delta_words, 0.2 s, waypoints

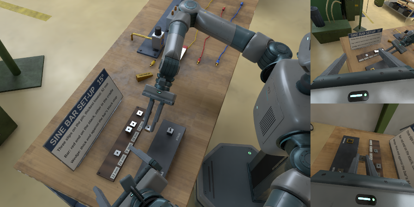R -29 862 500, -33 63 -70, -91 -1 41, 24. L -104 631 234, -48 60 64, 65 -24 72, 128. Base. Camera 1834, 0 81 58, 100 0 0

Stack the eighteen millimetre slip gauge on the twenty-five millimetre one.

R right 71 up 17 away 8 ccw 1 close 24 L right 0 tipaway 0 B500500500
